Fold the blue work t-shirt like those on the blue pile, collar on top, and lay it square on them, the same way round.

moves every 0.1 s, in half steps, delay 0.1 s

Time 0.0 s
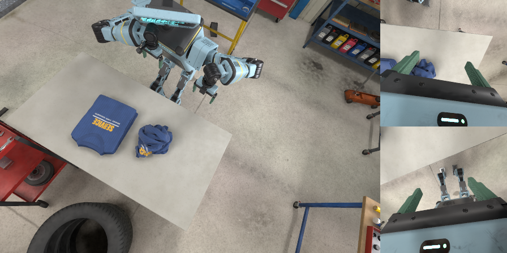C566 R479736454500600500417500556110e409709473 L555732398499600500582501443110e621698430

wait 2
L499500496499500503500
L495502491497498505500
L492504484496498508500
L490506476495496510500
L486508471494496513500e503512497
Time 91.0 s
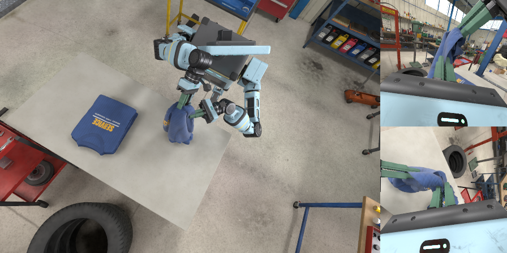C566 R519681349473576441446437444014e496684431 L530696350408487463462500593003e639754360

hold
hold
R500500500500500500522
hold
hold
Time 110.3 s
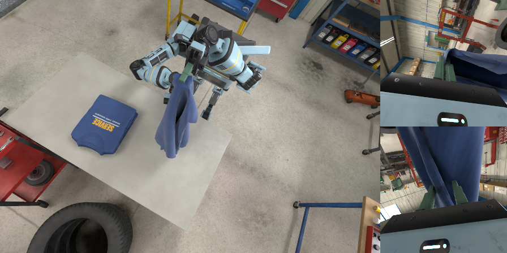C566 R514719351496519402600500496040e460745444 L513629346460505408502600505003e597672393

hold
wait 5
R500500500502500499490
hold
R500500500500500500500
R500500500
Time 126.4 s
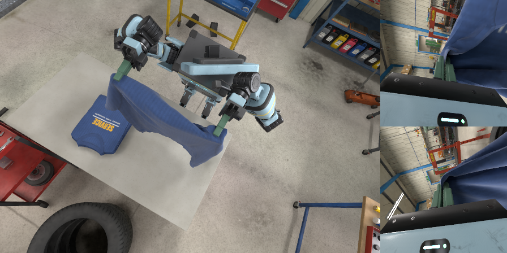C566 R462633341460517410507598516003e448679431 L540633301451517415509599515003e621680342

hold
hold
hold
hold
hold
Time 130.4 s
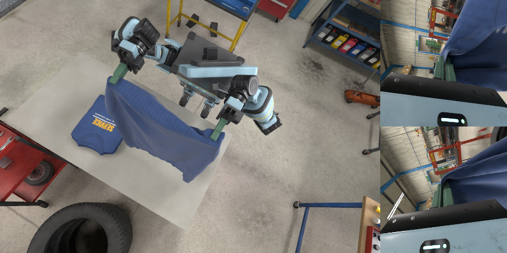C566 R461633339460517410507599515003e446679428 L539633299451517415509599514003e619680340

hold
hold
hold
hold
hold
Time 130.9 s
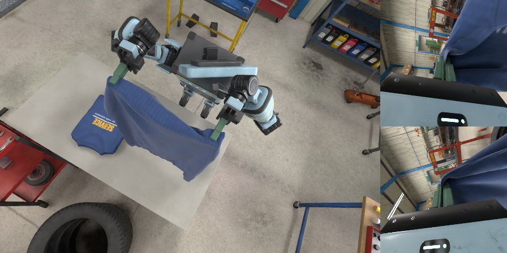C566 R461633339460517410507599515003e446679428 L539633299451517415509599515003e619680340

R488504470494502502500 L492504469496498501500
R478508440491502505500 L483508438491496505500
R472512423491504505500 L478512421489496506500
R473508425489504506500 L480510420489496506500
R475508430487504506500 L481506426487496506500
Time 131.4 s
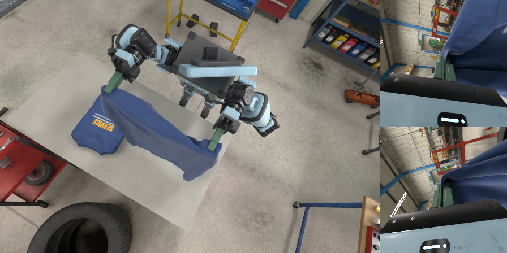C566 R457634329458512410505599511003e448682424 L536634289452512413506599510003e617683337

R473506433487502506500 L482506428487496506500
R473508431487504506500 L482510428487496504500
R473510431489504506500 L480510429489496504500
R475514439491502505500 L480514435491498505500
R475516449493500504500 L478516448493500504500
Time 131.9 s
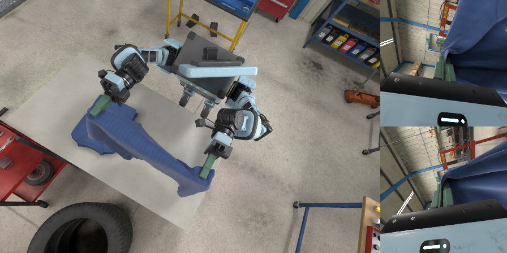C566 R450636310455500411500600500003e452686414 L530636269454501411501600500003e611688334

R475518456495500504500 L477520455492500503500
R475518456494500502500 L477518455
R476520453494500502500 L478520453494498502500
R476520453494500502500 L478518453494498502500
R478520453495500504500 L478520453494500502500
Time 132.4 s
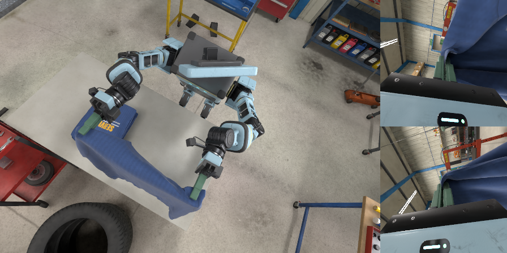C566 R443641297455495411498600495003e456690407 L524641256455495411498600495003e603692333

R477518455495500504500 L479520456495500504500
R483522468 L485524469
R490526484 L492526482498500501500
R495528491 L495528491
R496528495 L496528495
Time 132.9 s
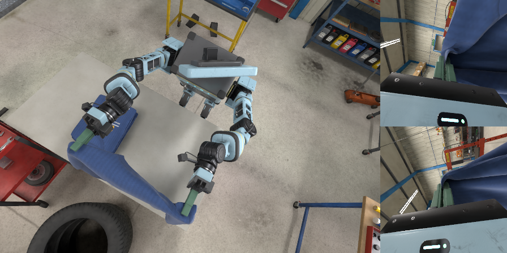C566 R438647287455491411496600493003e461693401 L519647246455491411496600492003e596695333

R505534509505500496500 L504534507507500496500
R513538525512500492500 L514538523513500494500
R518538536516500492500 L518538536516500492500
R519540538518500492500 L517540539518500492500
R518542536518500492500 L517542537518500490500
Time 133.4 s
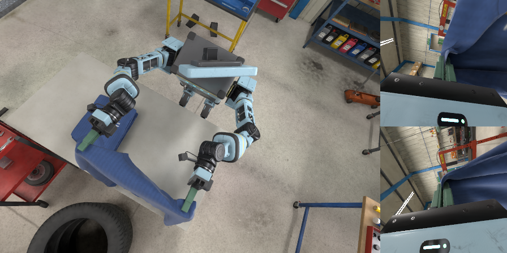C566 R440657291455500411500600500003e454697405 L521657249454500411500600500003e603699330

R518544534518500490500 L518544534518500490500
R520550542520500489500 L520550542521500489500
R525558551523500488500 L525556549525500487500
R529562556527500487500 L527560554527500487500
R529562556529500486500 L527562554527500487500
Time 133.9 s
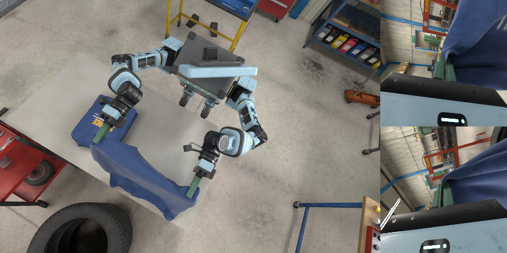C566 R446670302456520413509598517003e445699412 L526670260456520413509598518003e613701328

R529562554527500487500 L527564554527500487500
R529562554527500487500 L525562555527500487500
R527564554527500487500 L525562557527500487500
R527562556527500487500 L527562556529500486500
R529562556528500484500 L527562556529500486500
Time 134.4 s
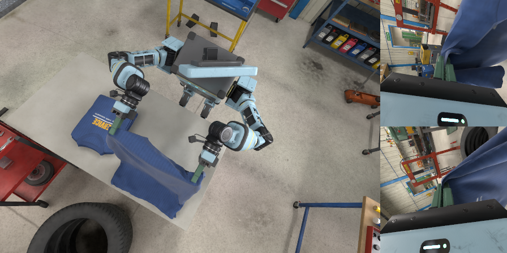C566 R453687316460545421520589541003e440701417 L534687275460545420521589540003e621704328

R529560556528502484500 L527562556527500487500
R529558554525502487500 L525560555527500487500
R528556552523500488500 L524556553525500487500e517506501
R525554551525500487500 L524552551525500487500e520504502
R525554551525500487500 L524552551525500487500
